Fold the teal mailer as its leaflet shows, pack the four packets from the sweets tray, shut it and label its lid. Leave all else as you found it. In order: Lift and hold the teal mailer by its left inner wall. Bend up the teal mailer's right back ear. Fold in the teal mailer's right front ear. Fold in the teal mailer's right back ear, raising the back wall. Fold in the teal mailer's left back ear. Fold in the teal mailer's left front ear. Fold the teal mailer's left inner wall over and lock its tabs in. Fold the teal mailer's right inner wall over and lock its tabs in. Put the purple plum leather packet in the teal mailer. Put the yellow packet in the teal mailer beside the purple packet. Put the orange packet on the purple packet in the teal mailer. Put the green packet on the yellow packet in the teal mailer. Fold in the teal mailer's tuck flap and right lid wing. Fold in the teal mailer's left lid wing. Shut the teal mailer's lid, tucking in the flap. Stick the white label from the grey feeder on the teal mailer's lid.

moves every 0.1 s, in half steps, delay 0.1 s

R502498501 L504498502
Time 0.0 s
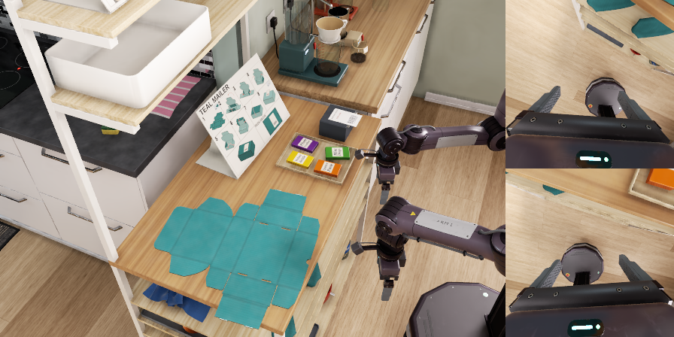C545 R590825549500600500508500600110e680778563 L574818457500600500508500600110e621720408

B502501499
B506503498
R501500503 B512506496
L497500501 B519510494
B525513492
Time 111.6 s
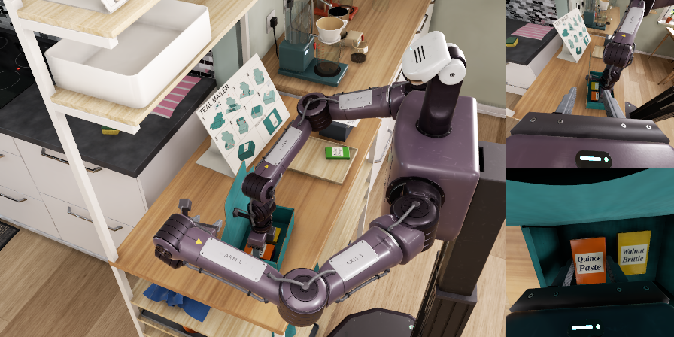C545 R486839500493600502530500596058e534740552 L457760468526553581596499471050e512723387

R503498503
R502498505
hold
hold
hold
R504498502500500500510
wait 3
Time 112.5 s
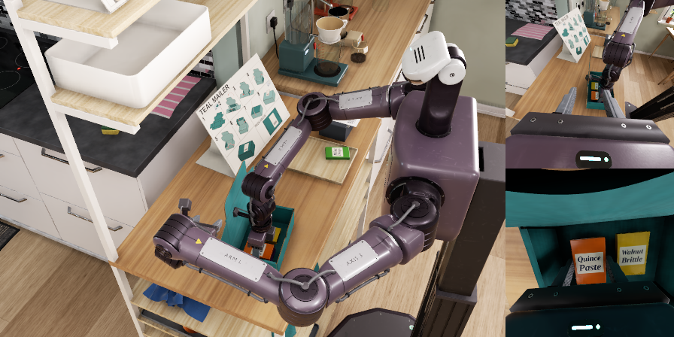C545 R486839501493600502530500596058e534740553 L457760468526553581596499471050e512723387

hold
hold
R504478502
R504436502e495464511
R511410516e495448526
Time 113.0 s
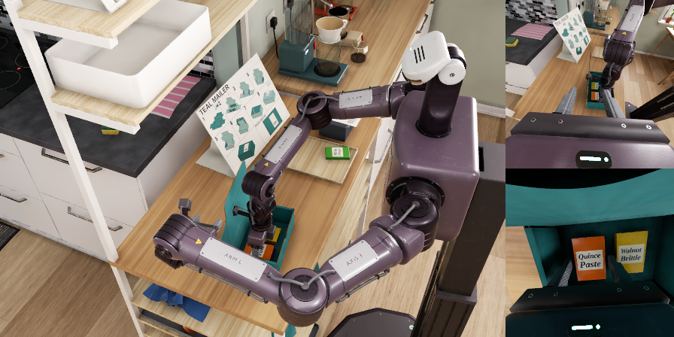C545 R487835501493600502530500596068e534740553 L457760468526553581596499471050e512723387

R527416538
R541442561
R552472581
R559496589
R561504590e548496580
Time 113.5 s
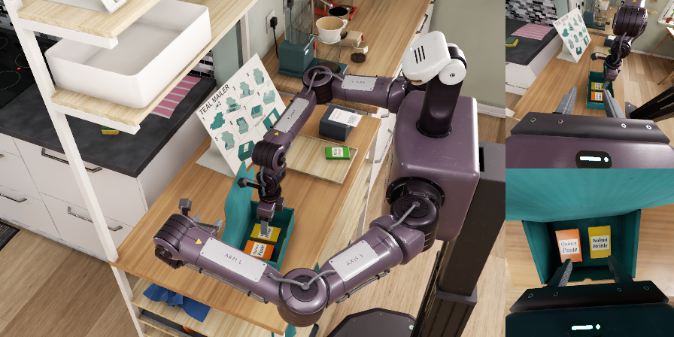C545 R496820516493600502530500596068e538730570 L457760468526553581596499471050e512723387

R559504589e555490579
R559504589
R561506590
R561506590
R559504589500496500500
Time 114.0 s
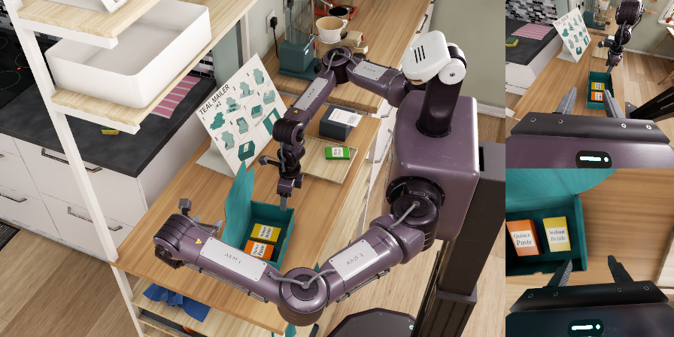C545 R512821540493600502530500596068e556729593 L457760468526553581596499471050e512723387

R559504591500492500500
R559504591500492500500e587486545
R559504589500492500500
R559504589500492500500
R559506589501492498500
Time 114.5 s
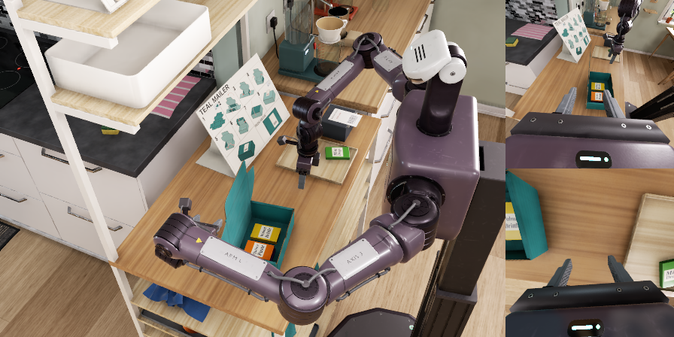C545 R527823565493600501523500597068e581726608 L457760468526553581596499471050e511723387

R559504589501490498500
R560504587500490500500
R560506587500492500500
R559504589502492501500
R558504588502490501500
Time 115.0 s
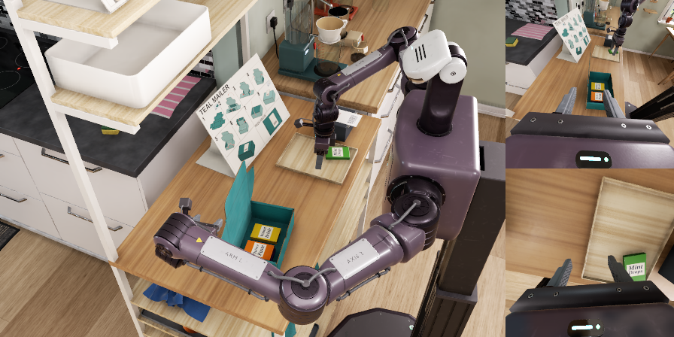C545 R543824590493600501515500599068e609724612 L457760468526553581596499471050e511723387

R558504586500490500500
R558504588500492500500
R558504588500492500500
R548502571500492500500
R525500533
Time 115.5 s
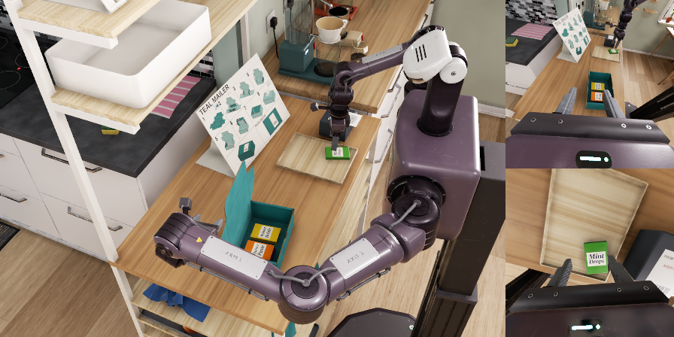C545 R559826614493600500506501600068e629722608 L457760468526553581596499471050e511723387

Re498506499
hold
hold
R498542499
R496586500
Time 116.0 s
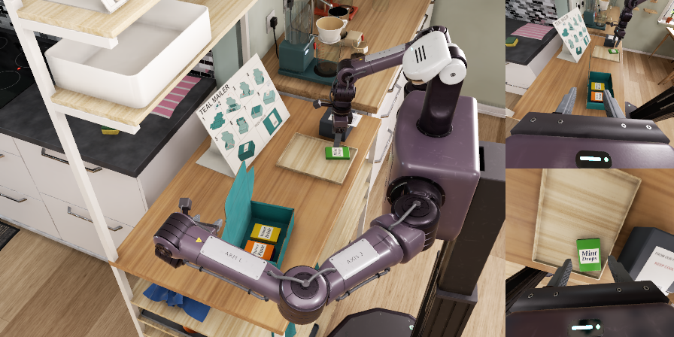C545 R560827616492600500505500600068e631722607 L457760468526553581596498471050e511723387

R497584501
R500558500
R501530498502500501500
hold
hold
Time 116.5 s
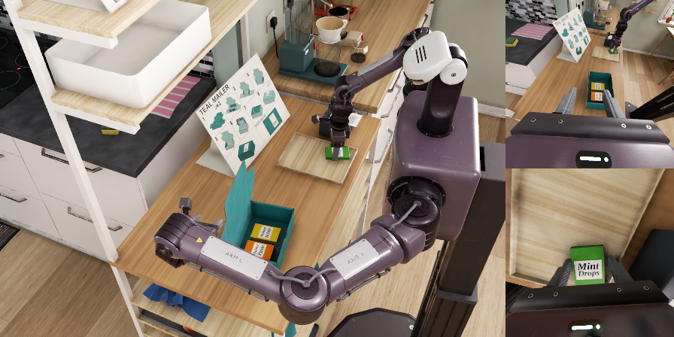C545 R559843616493600500505500600068e621725610 L457760468526553581596499471050e511723387

hold
hold
hold
R502496496
R500496496
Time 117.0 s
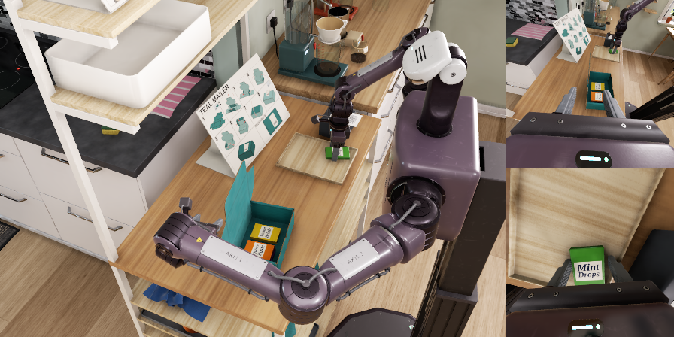C545 R559843616493600500505500600068e621725610 L457760468526553581596499471050e511723387

hold
hold
hold
R503500497500500500497
hold
R501498498
